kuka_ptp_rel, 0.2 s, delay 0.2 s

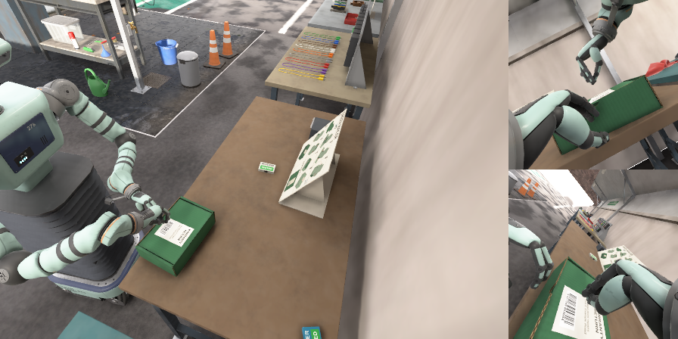R joints 51 32 -18 86 92 -77 -7, 605 -101 923, 16 27 -95, 49 82 31, 0, tips 8 36 100, 18 36 103, 3 43 106. L joints 37 19 -53 102 -15 -56 98, 526 -57 845, 53 -45 -72, -79 5 -61, 29, tips 13 -18 105, 18 -60 105, 3 -60 105. Torso joints 218. Base. Camera 975 -529 1695, -10 69 -72, 98 19 4

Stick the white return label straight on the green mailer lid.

R: PTP_REL {A1 0.26, A2 0.90, A3 0.17, A4 0.98, A5 0.38, A6 -0.52, A7 1.51}
L: PTP_REL {A1 0.43, A2 -0.28, A3 0.09, A4 -0.77, A5 0.01, A6 0.34, A7 0.00}
L: GRIP(29.3)
